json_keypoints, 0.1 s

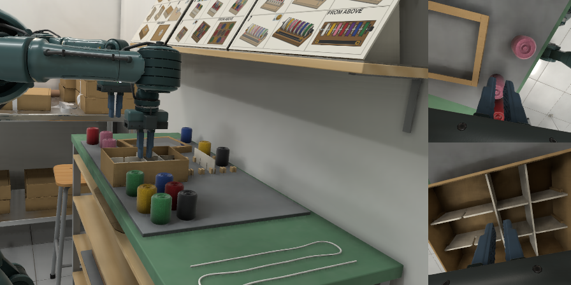R 443 -110 74, 0 0 -100, 99 -17 0, 13. L 466 155 139, -1 0 -100, -100 0 1, 13. Base. Camera -69 -1077 369, 60 77 -22, 80 -60 9
{"right": {"points": [442.7, -110.2, 194.2, 426.3, -107.0, 74.2, 459.1, -112.8, 74.2]}, "left": {"points": [467.5, 154.6, 259.0, 449.9, 155.0, 139.1, 482.8, 155.0, 138.8]}, "base": [0.0, 0.0, 0.000]}

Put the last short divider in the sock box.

{"right": {"points": [442.4, -109.3, 212.8, 426.0, -106.3, 92.8, 458.8, -112.1, 92.8]}, "left": {"points": [455.3, 154.2, 265.7, 437.6, 154.5, 145.9, 470.5, 154.6, 145.5]}}
